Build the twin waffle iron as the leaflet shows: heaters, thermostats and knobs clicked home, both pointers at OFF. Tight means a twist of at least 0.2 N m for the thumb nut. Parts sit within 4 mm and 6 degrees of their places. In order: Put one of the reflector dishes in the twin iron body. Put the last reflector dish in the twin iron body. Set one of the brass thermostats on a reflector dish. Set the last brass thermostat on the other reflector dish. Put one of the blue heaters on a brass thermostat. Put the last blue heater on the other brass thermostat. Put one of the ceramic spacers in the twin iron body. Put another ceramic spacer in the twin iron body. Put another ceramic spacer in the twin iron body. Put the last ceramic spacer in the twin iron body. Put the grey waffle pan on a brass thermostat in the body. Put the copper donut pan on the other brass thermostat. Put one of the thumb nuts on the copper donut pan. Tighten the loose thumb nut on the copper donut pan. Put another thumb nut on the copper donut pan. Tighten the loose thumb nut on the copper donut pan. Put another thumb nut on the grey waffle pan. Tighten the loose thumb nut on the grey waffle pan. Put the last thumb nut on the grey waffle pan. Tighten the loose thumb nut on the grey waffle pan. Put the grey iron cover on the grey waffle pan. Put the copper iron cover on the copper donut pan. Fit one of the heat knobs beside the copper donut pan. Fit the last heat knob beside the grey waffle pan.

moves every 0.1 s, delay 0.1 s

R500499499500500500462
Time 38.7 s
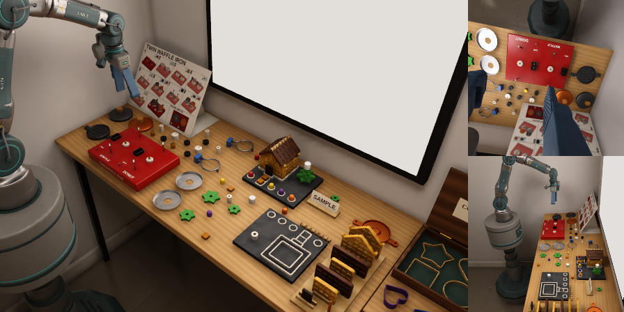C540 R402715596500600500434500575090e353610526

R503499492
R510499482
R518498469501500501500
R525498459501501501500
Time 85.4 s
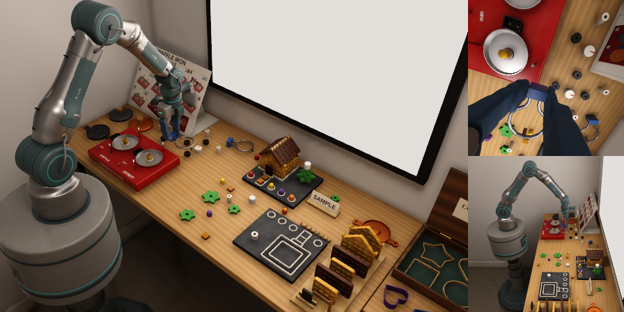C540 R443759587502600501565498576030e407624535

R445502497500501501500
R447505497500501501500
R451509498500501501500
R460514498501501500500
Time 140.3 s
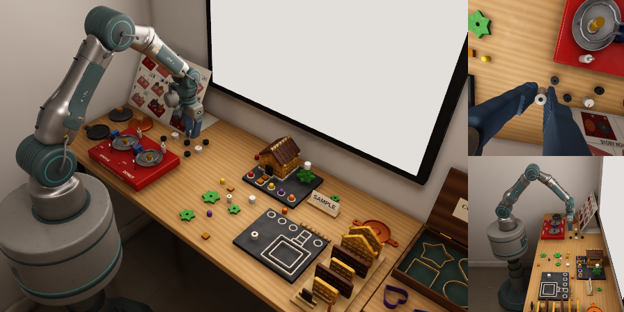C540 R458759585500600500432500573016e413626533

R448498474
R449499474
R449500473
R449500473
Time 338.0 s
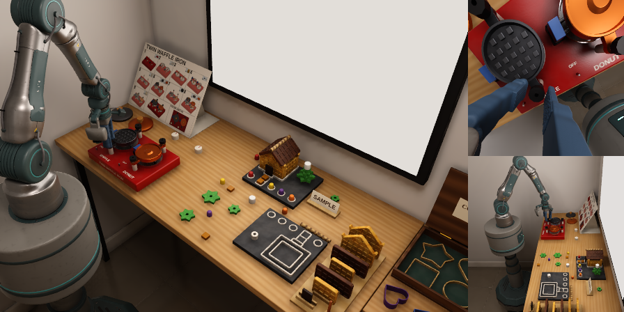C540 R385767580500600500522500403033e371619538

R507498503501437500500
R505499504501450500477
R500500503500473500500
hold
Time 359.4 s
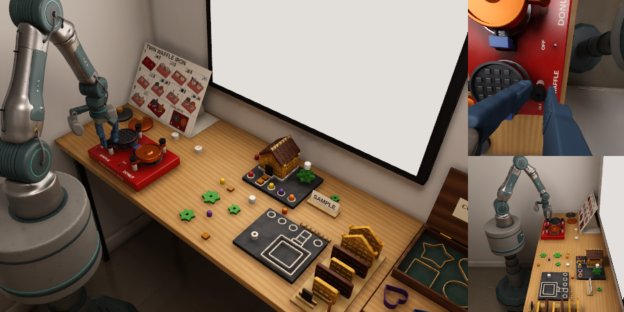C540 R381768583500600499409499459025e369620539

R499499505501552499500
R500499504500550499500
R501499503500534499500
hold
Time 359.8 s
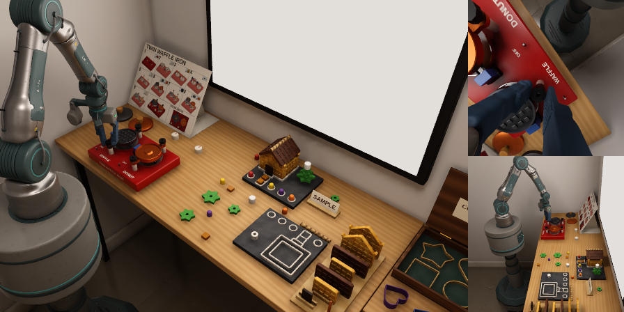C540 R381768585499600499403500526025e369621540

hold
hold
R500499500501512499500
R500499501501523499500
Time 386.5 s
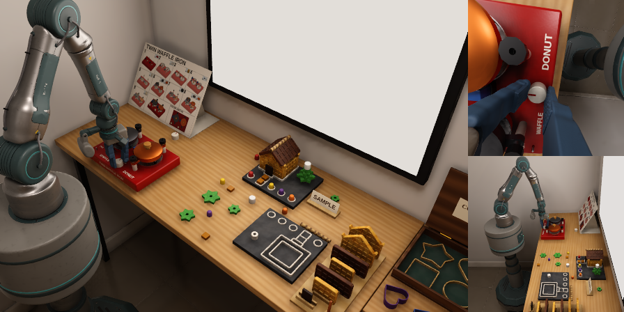C540 R393777563498600499420498440029e381622538

R500509499
R500512500
R500515500
R500516500500500501500
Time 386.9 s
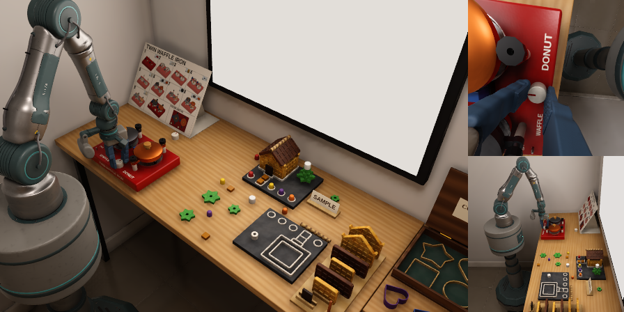C540 R393777563499600500420499440029e381623539

R500515500
R500511499
R500507499
R500504499
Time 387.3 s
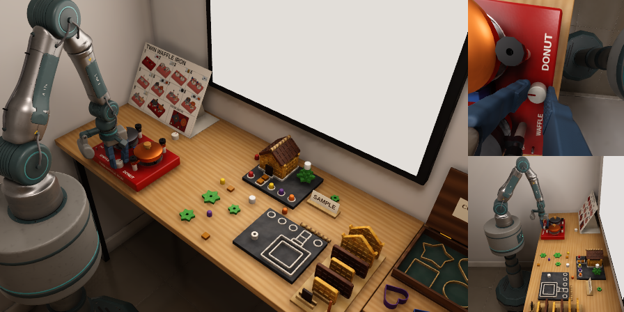C540 R393777563499600501420499440029e381622538

R499501499
hold
R500500499
hold
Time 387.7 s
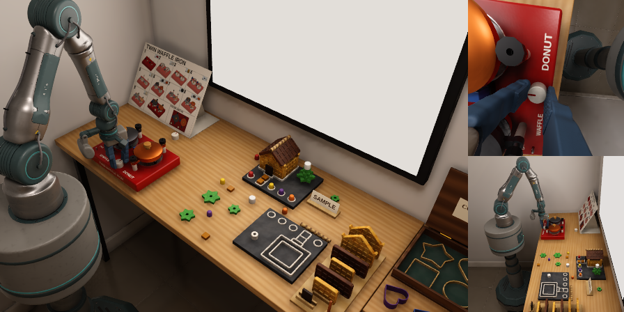C540 R393777563499600501420499440029e381622538

hold
R500498500
R500497500
R500496500
hold
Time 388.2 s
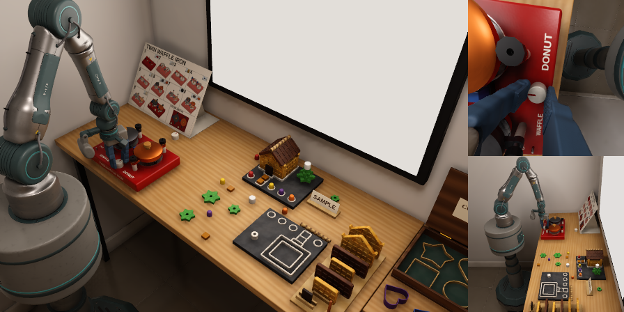C540 R393777563498600500420498440029e381622538

hold
R500496500500500500510
R500496500500500500508
hold
hold
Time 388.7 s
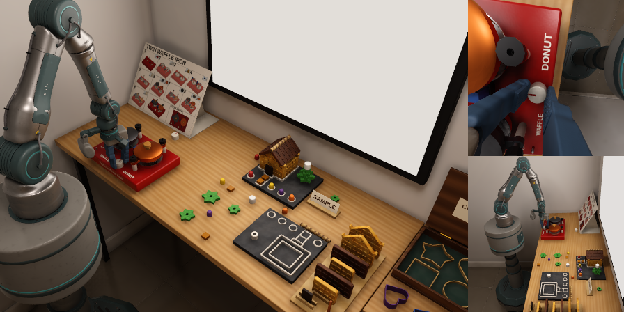C540 R392777562497600499420498440036e381622538

hold
hold
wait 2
R499498499
R499496498
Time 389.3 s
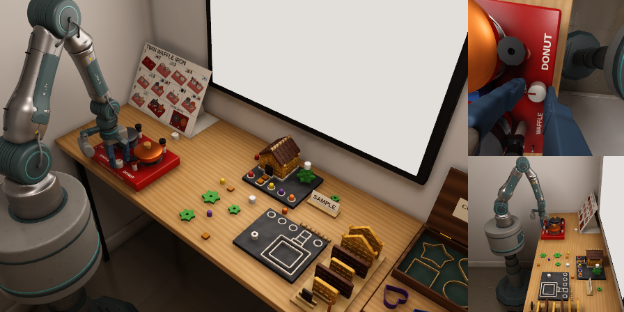C540 R392777563497600499420497440037e381622538

R499485498
R500473500500502500500
R507461509500508500500
R515458520500514499500
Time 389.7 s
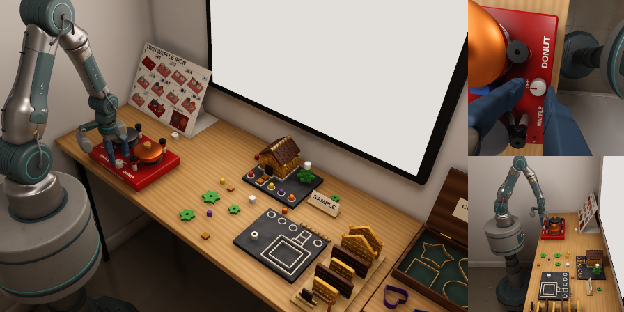C540 R393768564497600500418498443037e377616530

R525467534500519499500
R531482543500521500500
R535494548500524500500
R536498549500525499500
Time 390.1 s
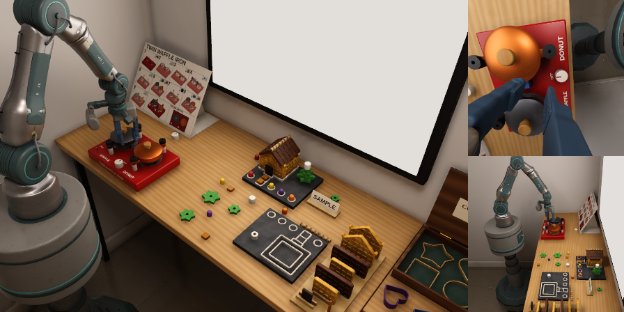C540 R405759580498600500405498469037e379617531

R535499548500526499500
R535499548500527499500
R535499549501527499500
R535499549501527499500
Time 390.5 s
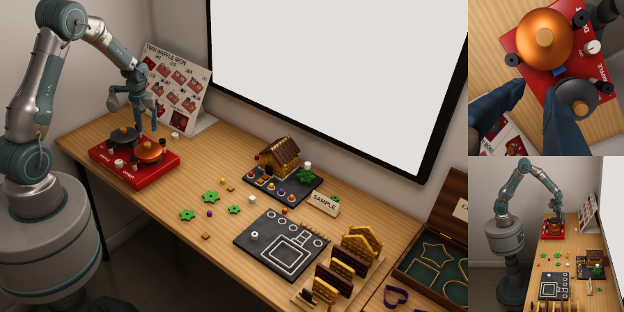C540 R419758600498600500400498506037e387627542

R535501548501526499500
R534504547500525499500
R532514543500523498500
R527526537500521498500
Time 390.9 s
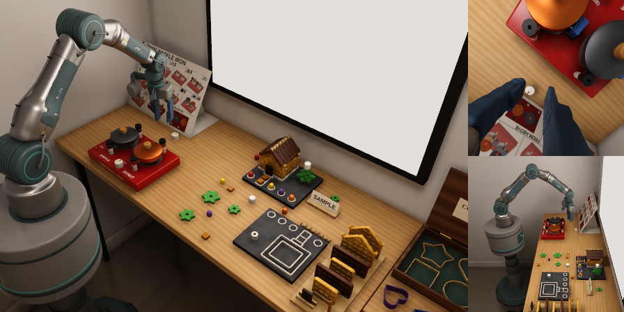C540 R433761619499600499409499540037e394641553

R519535525501517499500
R511536514501514499500
R505530505501509499500
R501521501501506499500
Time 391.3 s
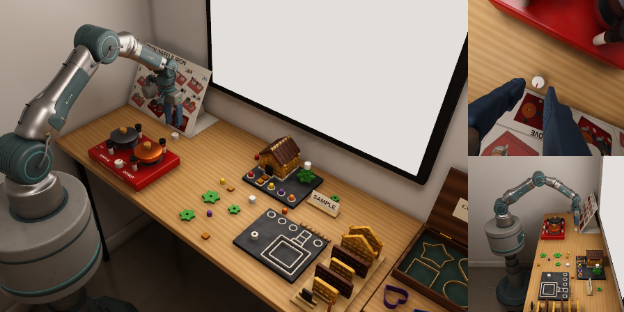C540 R439775627500600499419500558037e399655561

R500511499
R499503498501501500500
hold
hold
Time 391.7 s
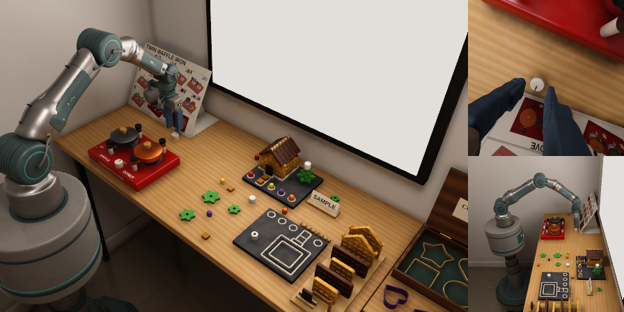C540 R439778627500600500420500560037e399656561

hold
R500505498
R501512498
R501519497500499500500
R501520498
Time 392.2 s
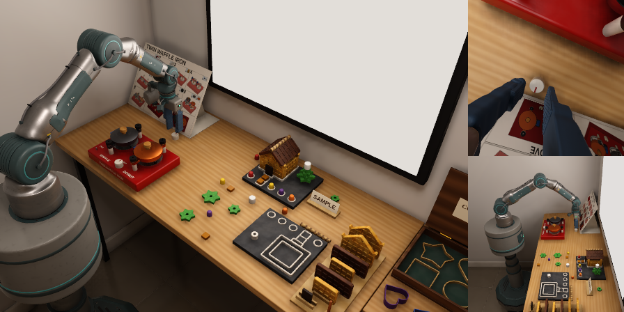C540 R439781627500600500420500560037e400659562

R500518498
R500513499
R499506499
R499502498
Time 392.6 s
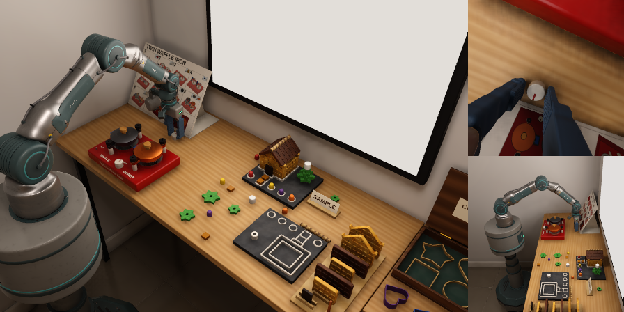C540 R439788627500600500420500560037e401663564

hold
R500498499500500500480
R500498499
hold
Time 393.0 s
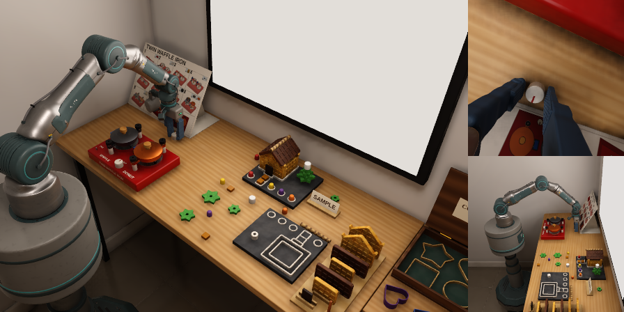C540 R439789627500600500420500560036e401663564

hold
hold
hold
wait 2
R500486499
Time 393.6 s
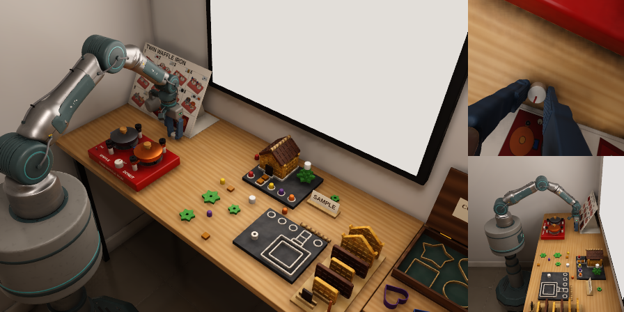C540 R439789627500600500420500560029e401663564

R499472499
R493456501
R484450502
R470451505
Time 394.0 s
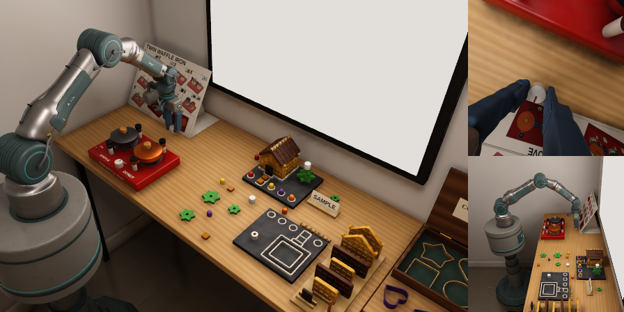C540 R436774627500600500420500560029e397653561

R458459506
R449470505
R445477502500500501500
R443484496
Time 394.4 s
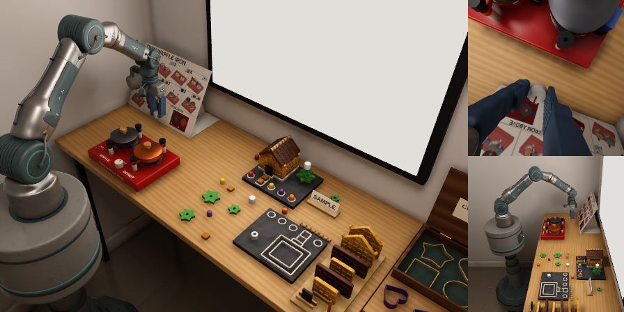C540 R417761630500600500420500560029e386642558

R442489491
R443493484
R444496478
R448498471
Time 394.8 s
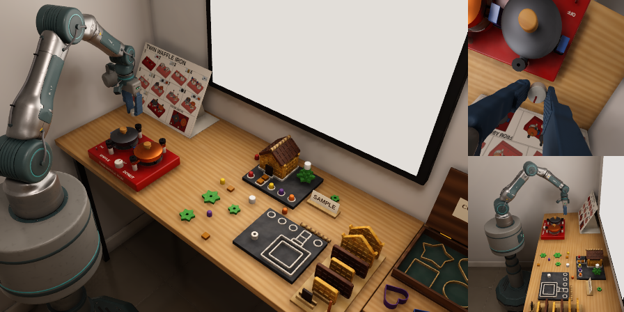C540 R394758625500600500420500560029e374633554

R451501465
R456503459
R460506455500500501500
R466510453
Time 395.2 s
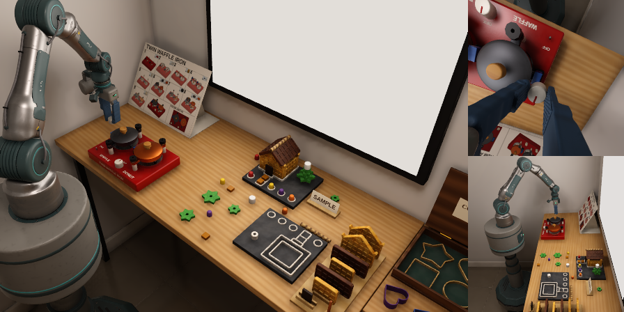C540 R376760610500600501420499560029e365625547

R471514454
R478519461
R485521470
R492521482
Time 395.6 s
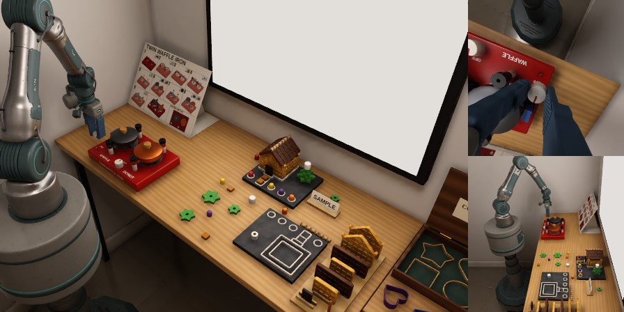C540 R366768594499600501420499560029e361622545

R497517491
R499509497
hold
R500498498501500500500
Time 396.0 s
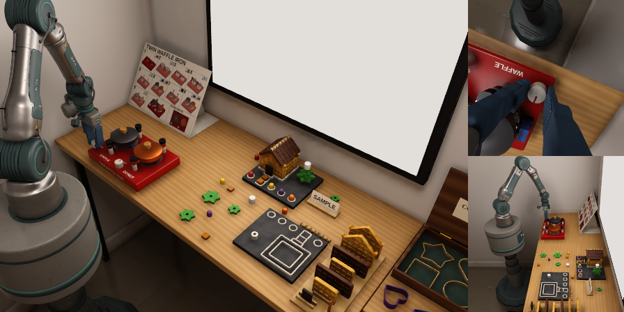C540 R365773593499600500420499560029e361625547

hold
R500499499
hold
hold
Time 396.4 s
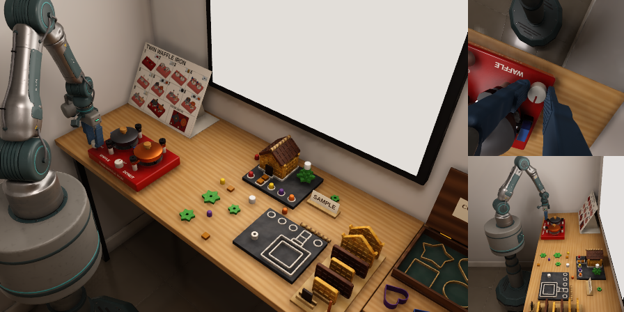C540 R365773592499600501420499560029e361625547

R500501498
R500504498500500499500
R500506498
R500505499
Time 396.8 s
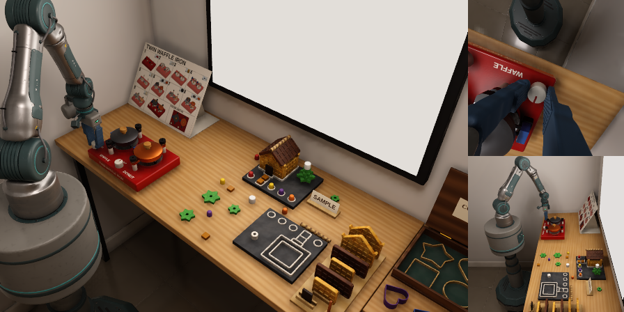C540 R365774592500600501420499560029e360626549

R500504499
R500505500
R500504500
hold
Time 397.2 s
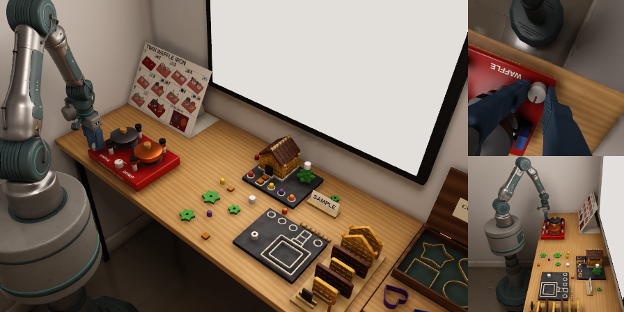C540 R365777592500600500420500560029e361627550

hold
R500502500
R500506500
R500508500
R500509500
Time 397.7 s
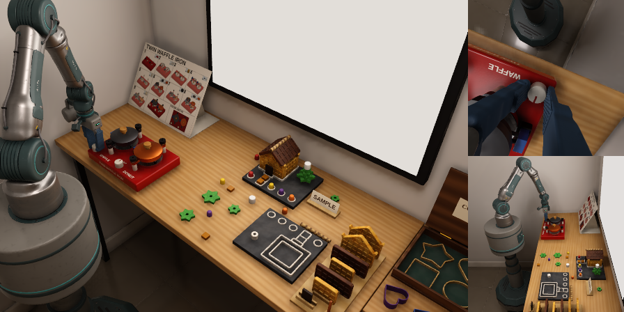C540 R365778592500600501420500560029e361628551

R500513500
R500516500
hold
hold
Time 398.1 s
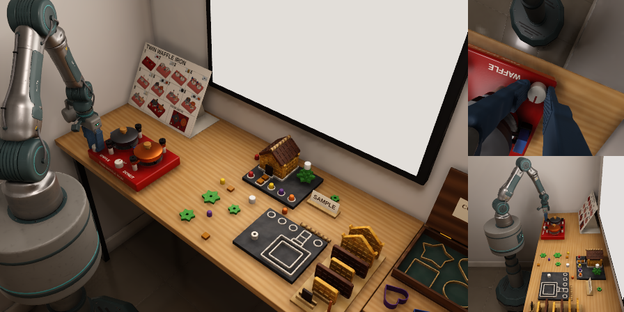C540 R365778592501600500420501560029e360628552

R500512500
R500508500
R500504500
R500502500
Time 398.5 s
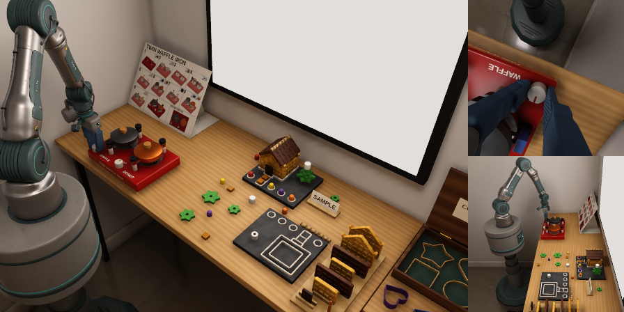C540 R365778592501600501420500560029e360628551

R500501500
hold
hold
R500499500
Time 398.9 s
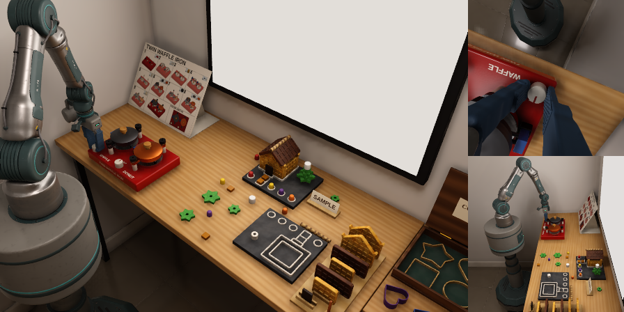C540 R365778592500600501420500560029e360628551

R500497500
R500496500
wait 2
R500496500501500500510
R500496500501500500507
hold
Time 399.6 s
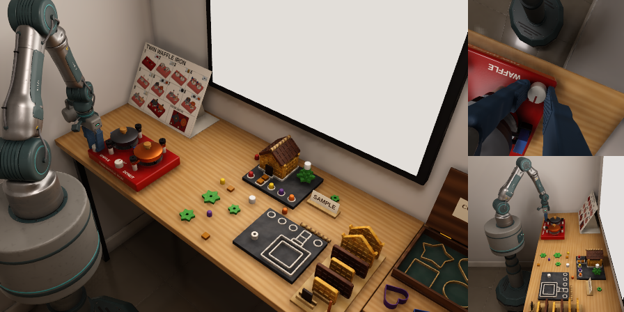C540 R365778592500600501420499560029e360627551

hold
R500499499
hold
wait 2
R499498499
